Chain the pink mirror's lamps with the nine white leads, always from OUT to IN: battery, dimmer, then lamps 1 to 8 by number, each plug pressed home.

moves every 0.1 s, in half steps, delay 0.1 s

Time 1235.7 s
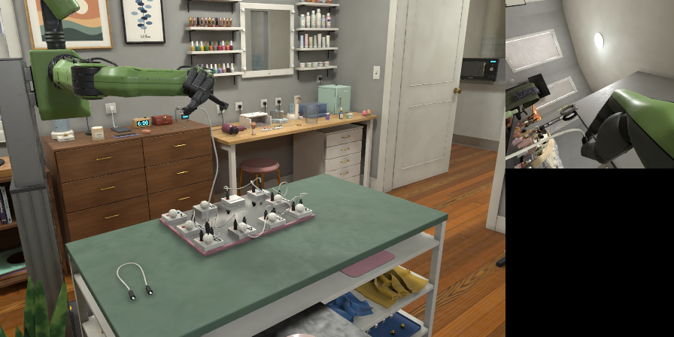C517 R464530467475551418538427443000t513537625i516559627m507544565r490542558e392519519

R503496479504502461500
R503498479504502461500
R503498479504502461500
R503498479504502461500
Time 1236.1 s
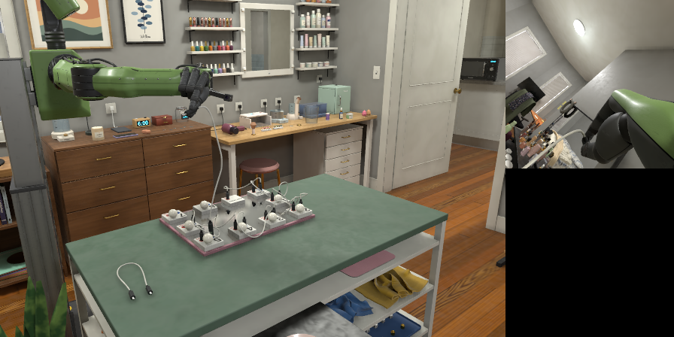C517 R466530462489559420515421440000t513537625i516559626m507544565r490542558e392519519

R502498480502502459500
R501498479502504459500
R501498479501504460500
R501498479502504462500
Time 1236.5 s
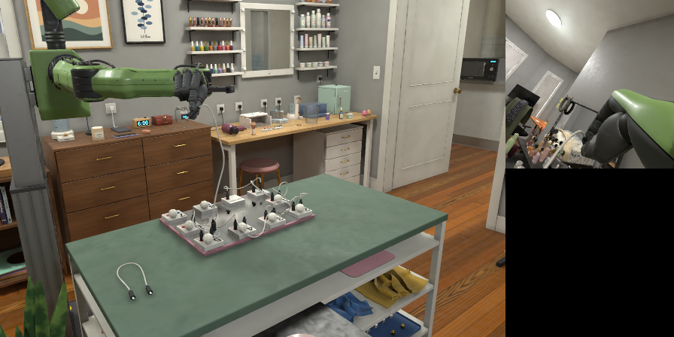C517 R467530458505561421491422438000t513537625i516559626m507544565r490542558e392520519

R501500479504502461500
R501500479504502461500
R499500480502504459500
R497500481501504460500
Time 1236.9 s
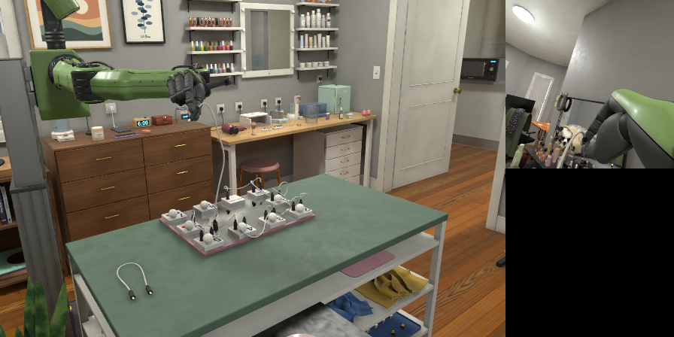C517 R468530453520559422469429438000t513537625i516559626m507544565r490542558e392521519

R499500480502504462500
R499502480502502462500
R499500483503502463500
R499500486503502466500
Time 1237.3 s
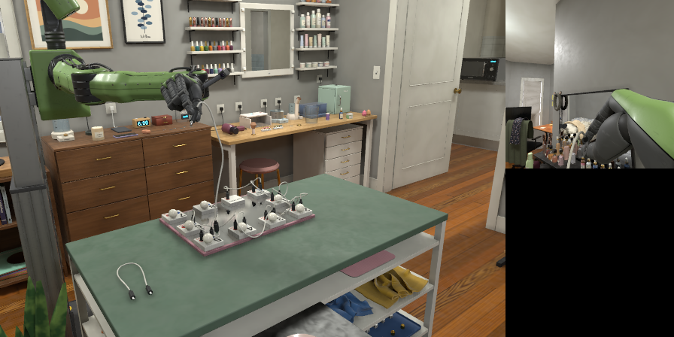C517 R468530449534553422449441438000t513537625i516559626m507544565r490542558e392522519

R498500488501502470500
R497502490501502476500
R498500491502502480500
R499500493502502483500
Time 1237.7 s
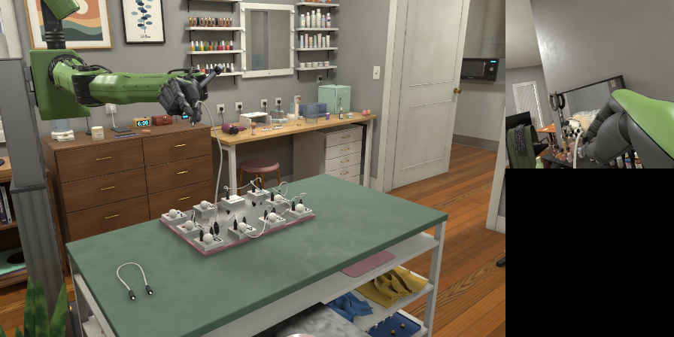C517 R468530446543546422437453438000t513537625i516559626m507544565r490542558e392523519

R499500496501502486500
R499500496500500490500
hold
hold
